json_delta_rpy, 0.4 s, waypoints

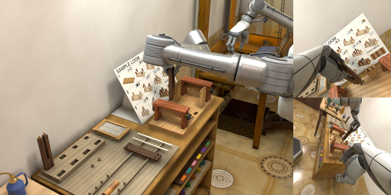R 649 -270 1002, 0 0 -100, 12 99 0, 43, tips 14 21 134, 25 80 136, 7 80 135, -11 43 71. L 685 151 973, 7 4 -100, -92 -39 -8, 10, tips 16 -37 134, 25 -64 135, 6 -63 135, -11 -47 60. Base. Camera -424 1069 1678, 71 -49 -51, -58 -81 -2

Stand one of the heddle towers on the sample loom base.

{"right": {"position": {"x": -0.7, "y": 0.3, "z": 0.6}, "grip": 0.42, "thumb": {"thumb_x": -0.2, "thumb_y": -0.1, "thumb_z": 0.0}, "index": {"index_x": 0.0, "index_y": 0.1, "index_z": 0.0}, "ring": {"ring_x": 0.0, "ring_y": 0.0, "ring_z": 0.1}}, "left": {"position": {"x": 2.6, "y": -4.9, "z": -18.9}, "rotation": {"roll": -0.3, "pitch": -0.4, "yaw": -0.1}, "grip": 0.00, "thumb": {"thumb_x": -3.0, "thumb_y": -13.9, "thumb_z": -4.8}, "index": {"index_x": -1.1, "index_y": 7.6, "index_z": -2.6}, "middle": {"middle_x": -0.2, "middle_y": 5.6, "middle_z": -3.4}, "ring": {"ring_x": 0.0, "ring_y": -0.1, "ring_z": 0.0}}, "base": {"forward": 0.1, "left": 0.0, "turn_left": 0.0}}
